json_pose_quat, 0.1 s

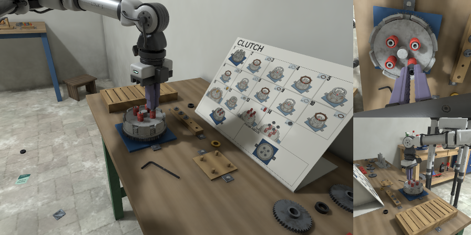R 578 -234 110, 0 0 -100, 92 -39 0, 9. Base. Camera 71 -459 392, 83 25 -51, 31 -95 5
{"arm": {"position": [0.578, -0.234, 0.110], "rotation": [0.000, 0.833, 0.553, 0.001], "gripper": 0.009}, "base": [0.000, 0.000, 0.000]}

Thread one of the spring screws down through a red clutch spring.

{"arm": {"position": [0.578, -0.234, 0.106], "gripper": 0.000}}
